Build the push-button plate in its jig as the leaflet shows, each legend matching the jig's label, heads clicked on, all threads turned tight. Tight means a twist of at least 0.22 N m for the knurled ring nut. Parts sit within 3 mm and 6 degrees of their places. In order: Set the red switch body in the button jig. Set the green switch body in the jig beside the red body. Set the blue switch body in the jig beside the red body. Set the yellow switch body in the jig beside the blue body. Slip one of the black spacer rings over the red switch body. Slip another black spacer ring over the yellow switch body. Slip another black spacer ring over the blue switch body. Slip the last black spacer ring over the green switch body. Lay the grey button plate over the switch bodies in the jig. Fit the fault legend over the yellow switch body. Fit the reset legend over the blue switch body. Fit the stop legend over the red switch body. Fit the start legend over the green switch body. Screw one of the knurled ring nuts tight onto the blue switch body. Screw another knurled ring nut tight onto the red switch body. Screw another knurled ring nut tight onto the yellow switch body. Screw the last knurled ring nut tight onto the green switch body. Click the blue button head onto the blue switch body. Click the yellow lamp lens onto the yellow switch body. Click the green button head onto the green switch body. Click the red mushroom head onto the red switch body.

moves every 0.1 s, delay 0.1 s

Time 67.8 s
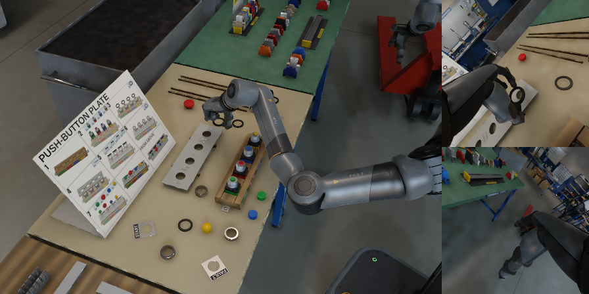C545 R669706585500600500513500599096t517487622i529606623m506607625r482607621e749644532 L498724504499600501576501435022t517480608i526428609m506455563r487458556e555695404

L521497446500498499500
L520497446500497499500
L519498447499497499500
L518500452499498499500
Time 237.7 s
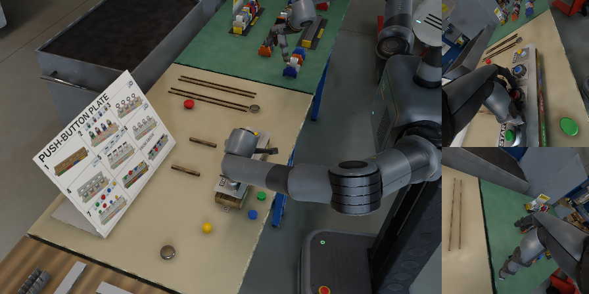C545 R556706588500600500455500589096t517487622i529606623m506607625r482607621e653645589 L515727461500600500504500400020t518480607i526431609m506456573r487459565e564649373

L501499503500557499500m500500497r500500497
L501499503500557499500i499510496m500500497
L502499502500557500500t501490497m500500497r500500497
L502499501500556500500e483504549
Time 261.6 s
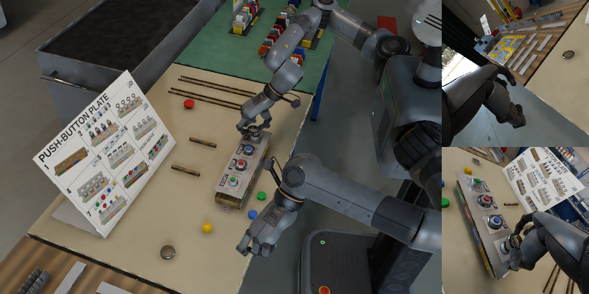C545 R528723494500600501402500479020t517521608i526570608m506545564r487542557e590663580 L524706376500600499569501572029t517485608i527423609m506456575r487460567e616654345

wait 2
R504501499499500501500
R507502498
R506502498499500501500
R502502499
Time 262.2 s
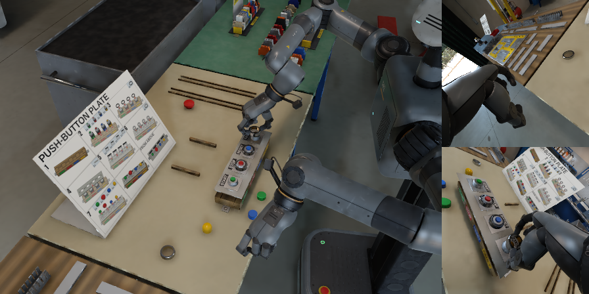C545 R530723494499600500402499479020t517521608i526570608m506545564r487542557e591663580 L524706376500600499569501572029t517485608i527423609m506456575r487460567e616654345

R500503500
R500504500
R500504500
R500504500
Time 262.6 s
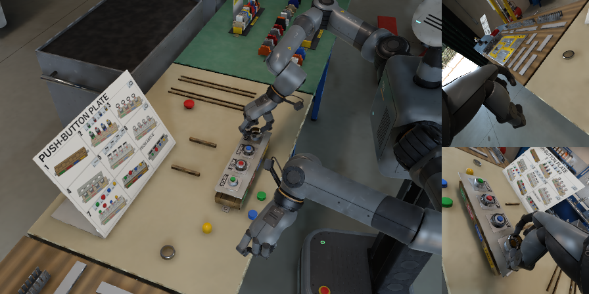C545 R530724494498600499402498479020t517521608i526570608m506545564r487542557e591664581 L524706376500600499569501572029t517485608i527423609m506456575r487460567e616654345

R500505500
R500505500
R500504500
R500504500
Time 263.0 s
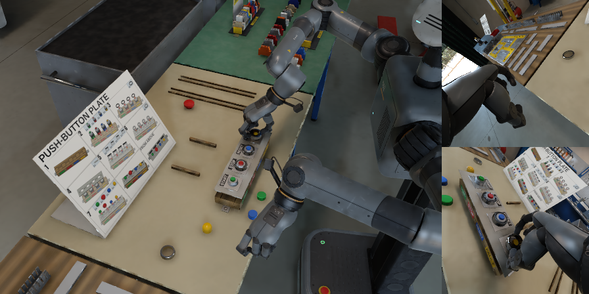C545 R530727494498600499402498479020t517521608i526570608m506545564r487542557e590664580 L524706376500600499569501572029t517485608i527423609m506456575r487460567e616654345

hold
hold
hold
R500500500500510500500t501508498i499491498r500501500
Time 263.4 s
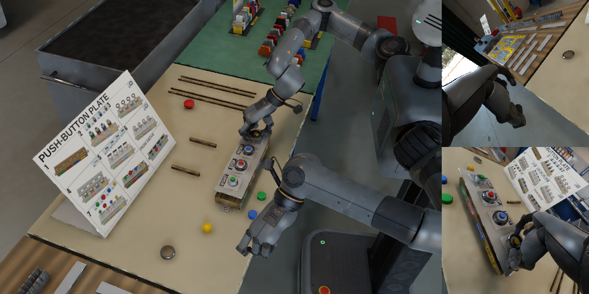C545 R530728494498600499402498479020t517521607i526570608m506545564r487542557e590665580 L524706376500600499569501572029t517485608i527423609m506456575r487460567e616654345

R500500500500521500500t501509497
R501500500500537500500t501510497i499490497
R501501500500550499500i499490497
R501501500500557499500
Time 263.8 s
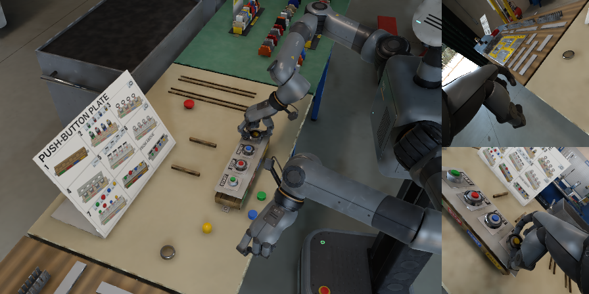C545 R530728494499600499402499519019t516522607i526570609m506545564r486543557e585666576 L524706376499600499569501572029t517485608i527423609m506456575r487460567e616654345

R502501499500558499500e465494452
R503501499500558499500t503510497e470475448
R503501499501558499500e477466448
R503501499501557499500e485468453
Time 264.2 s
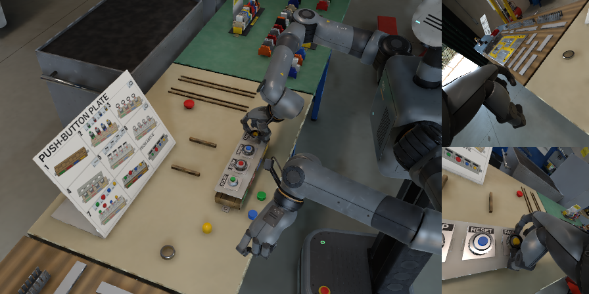C545 R531728494499600500450500587019t516522607i526570609m506545564r486543557e570663557 L524706376500600499569501572029t517485608i527423609m506456575r487460567e616654345

R502501499500558499500e491471457
R502501499499558499500e495475462
R501501499499558500500e497485472
R501501499499557500500
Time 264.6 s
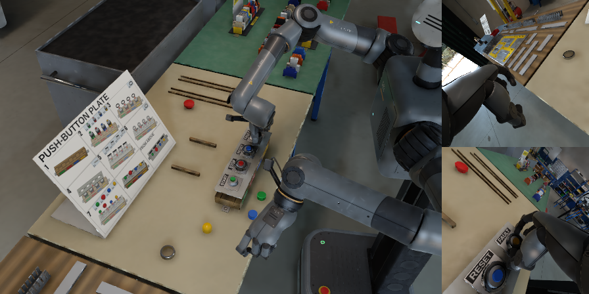C545 R531728493500600501534499594019t517522607i526570609m506545564r486543557e566650538 L524706376500600499569501572029t517485608i527423609m506456575r487460567e616654345

R501501499499557500500e497516504
R501501500498557500500
R500502500498558500500
R500502500499558499500
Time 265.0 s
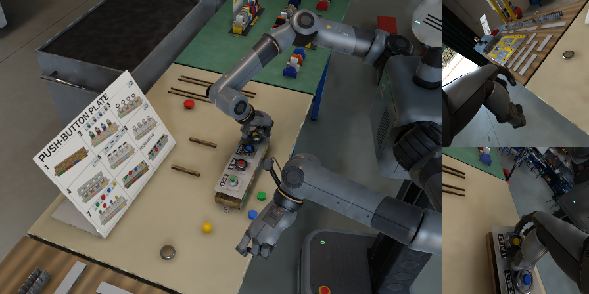C545 R531728492500600500593500536019t517522607i526570609m506545564r486543557e565654537 L524706376500600499569501572029t517485608i527423609m506456575r487460567e616654345

R500501500499557499500
R500502500498557500500
R500502501498558500500
R501501501499558500500
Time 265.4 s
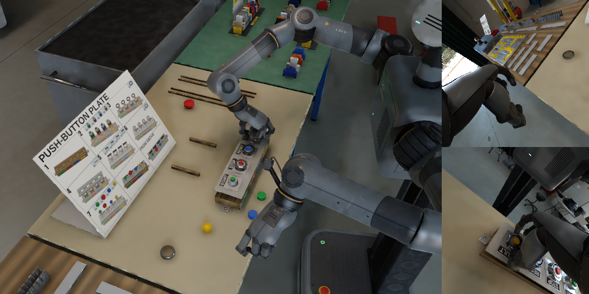C545 R530728492501600500593499463019t516522607i526570609m506545564r486543557e569659551 L524706376500600499569501572029t517485608i527423609m506456575r487460567e616654345

R501501501499558500500
R500501501499557501500
R500501501499558501500
R501501501499557501500e533477526
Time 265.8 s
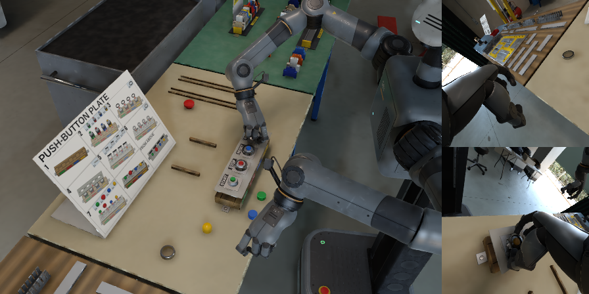C545 R530728493501600500523500403019t516522607i526570609m506545564r486543557e580657570 L524706376500600499569501572029t517485608i527423609m506456575r487460567e616654345

R501501501498556501500
R501500500498544501500
R501500500499530501500
R501500499500516501500
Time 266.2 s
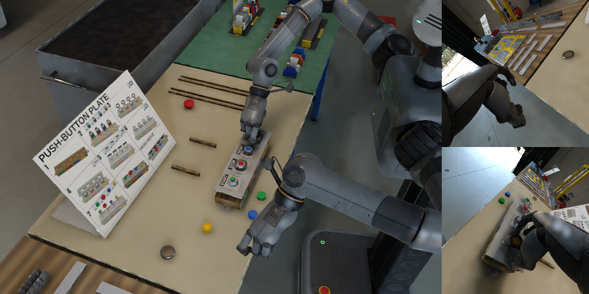C545 R530728493500600498452498412019t516522607i526570609m506545564r486543557e591645576 L524706376500600499569501572029t517485608i527423609m506456575r487460567e616654345

hold
hold
hold
R500500499500498501500t502505499i499494498
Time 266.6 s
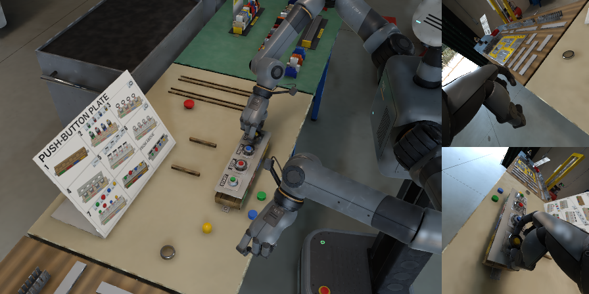C545 R530728493499600498444498417019t516522607i526570609m506545564r486543557e592640574 L524706376500600499569501572029t517485608i527423609m506456575r487460567e616654345

R500499499500495501500t499500500i500499500
R501498499501486500500t500499500i500501500
R501498499501476500500t500498500i500502500
R500499499501462500500t500498499i500502499
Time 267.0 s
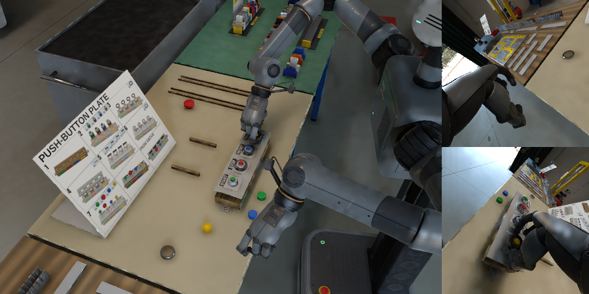C545 R530728493499600499453499412021t515521608i526571610m506545564r486543557e592643576 L524706376500600499569501572029t517485608i527423609m506456575r487460567e616654345

R500499499500450500500t500497500i500502500
R500500498500444500500t500497500i500503500
R500500498500443500500t500498500m500499503r500499502e467517470
R501500498501443500500t501500500m500499507r500499505
